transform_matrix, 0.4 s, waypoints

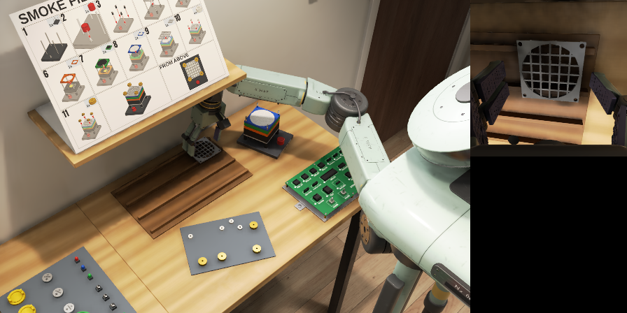R 825 83 46, 6 15 -99, 4 -99 -15, 96. Base. Camera -129 732 1164, 54 -44 -71, -62 -78 1
matrix: 0.997 0.041 0.060 0.825 0.032 -0.988 0.152 0.083 0.065 -0.149 -0.987 0.046; gripper: 0.096
base: 0.000 0.000 0.000

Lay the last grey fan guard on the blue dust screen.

matrix: 0.999 0.036 0.005 0.825 0.036 -0.999 0.014 0.086 0.005 -0.014 -1.000 0.035
